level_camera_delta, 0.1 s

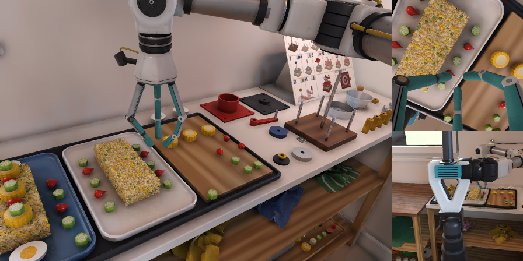R -53 362 557, 4 100 3, 81 -5 59, 23, tips 0 -18 199, 15 9 200, -15 9 200. Camera 458, 4 51 86, 100 -9 0

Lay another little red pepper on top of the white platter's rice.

R574503538498498502501t500500500i500499500m500500500
